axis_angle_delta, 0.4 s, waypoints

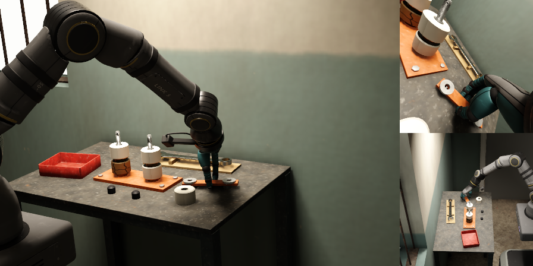R 530 -180 816, 0 -1 -100, 94 34 0, 17, tips 12 23 104, 21 53 105, 5 54 105. Base. Camera -609 -860 1319, 82 50 -28, 51 -86 -6

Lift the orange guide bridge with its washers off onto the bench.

position: 0.0 0.0 0.0; gripper: 2.3; thumb: 0.0 -0.4 0.0; index: -0.1 0.4 0.0; middle: 0.0 0.2 0.0
base: 0.0 0.0 0.0
